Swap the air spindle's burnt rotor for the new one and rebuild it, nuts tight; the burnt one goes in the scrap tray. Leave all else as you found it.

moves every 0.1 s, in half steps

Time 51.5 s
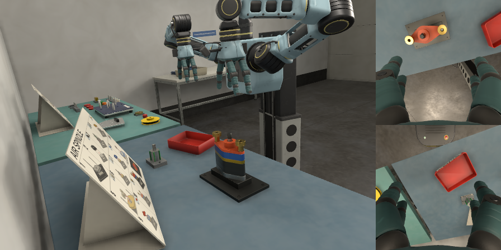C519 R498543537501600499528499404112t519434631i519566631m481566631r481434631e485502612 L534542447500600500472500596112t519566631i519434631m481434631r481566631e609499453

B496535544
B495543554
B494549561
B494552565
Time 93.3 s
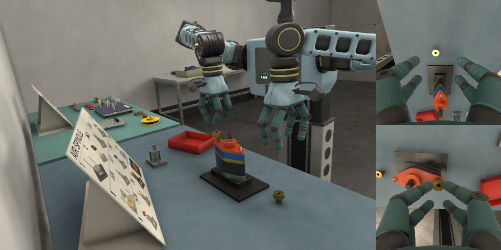C519 R518565447500600501442500581016t519484631i519516631m481516631r481484631e504501522 L553565396500600500416500446059t518538631i519462631m481462631r481538631e628526402

hold
hold
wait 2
R498500506
hold
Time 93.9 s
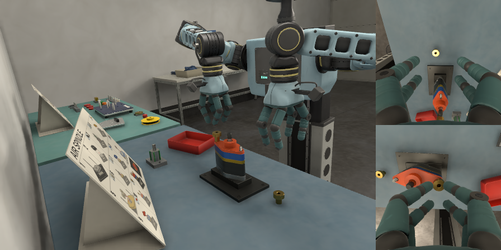C519 R518565447500600500442500582016t519484631i519516631m481516631r481484631e504501523 L553565396500600500416500446059t518538631i519462631m481462631r481538631e628525402

hold
hold
hold
R500506503500504500500
R499516504500508500500
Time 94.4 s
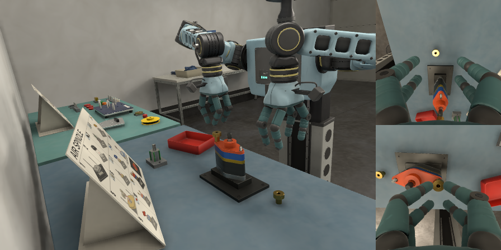C519 R518566447500600500443500582016t519484631i519516631m481516631r481484631e504501523 L553565396500600500416500446059t518538631i519462631m481462631r481538631e628526402

R501528506500514500500
R500534507500518500500
R501536506500514500500
R499534504
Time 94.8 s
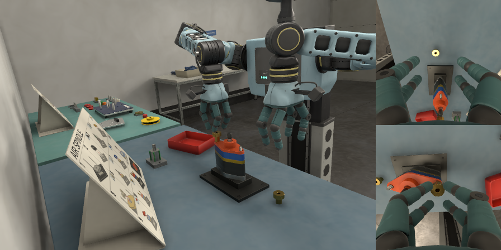C519 R518571448500600500450500587016t519484631i519516631m481516631r481484631e504503522 L553565396500600500416500446059t518538631i519462631m481462631r481538631e628526402

R500530503500504500500
R500526503t500505500i500495500m500495500r500505500
hold
R501508506t500505500i500495500m500495500r500505500
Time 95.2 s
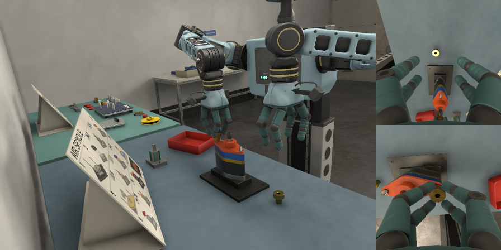C519 R518575448500600501451500587008t519488631i519512631m481512631r481488631e503505522 L553565396500600500416500446059t518538631i519462631m481462631r481538631e628526402

Rt500505500i500495500m500495500r500505500 L499498504
Rt500505500i500495500m500495500r500505500
R499500504t500506500i500495500m500495500r500506500
Rt500502499i500498499m500498499r500502499
Rt500506497i500491496m500492496r500509496
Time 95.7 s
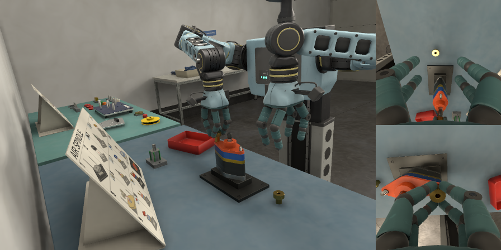C519 R518576448500600500451500587002t519491632i519509632m481508631r481491632e503505522 L553565396500600500416500446059t518538631i519462631m481462631r481538631e628525402

Rt500511494i500484492m500486492r500516492
Rt500513493i500481489m500482490r500519489
R500498503500492500500t499513494i500482490r500519490
R500498503500450500500t499508497i500488495m500489495r500513494e498506499
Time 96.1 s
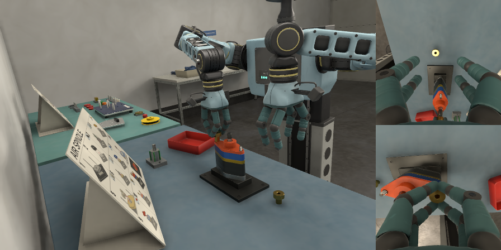C519 R518576448500600501450500587000t520494630i519506630m481505630r481493631e503505522 L553565396500600500416500446059t518538631i519462631m481462631r481538631e628525402

R500498503498402499500
R500498503498368499500i500488494
R502498504500352500500t499509496i500486493m500487494r500515493e490524500
R502498504500348500500t499510495i500484491m500485492r500517491
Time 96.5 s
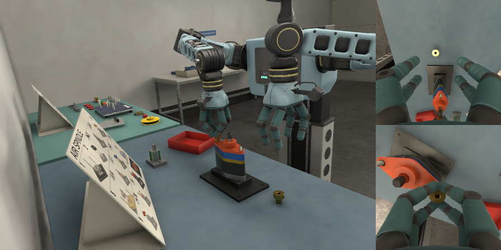C519 R517576448500600500413500549000t519494630i519506631m481505630r481493631e501508522 L553565396500600500416500446059t518538631i519462631m481462631r481538631e628525402

R502498504500346500500t499511494i500482490m500483491r500519490e494520498
R502498504500344500500
R502498507498344499500e493518500 L502498504
R502498507500344500500
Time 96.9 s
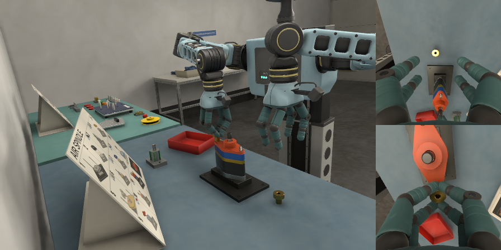C519 R518576448500600500412500453000t519495630i519506631m481505630r481493631e500511522 L553565396500600500416500446059t518538631i519462631m481462631r481538631e628525402

R501498506500346500500
R501498506500346500500e496518499
R501498506501346498500
R500498507501344498500
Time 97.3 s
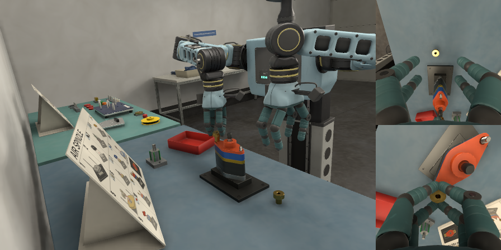C519 R518576447500600500482500402000t519495630i519506631m481505630r481494631e499514522 L553565396500600500416500446059t518538631i519462631m481462631r481538631e628525402

R500498507500344500500e497516498
R500498507500346500500t499510495
R500498507500346500500e500510497
R500498507500346500500
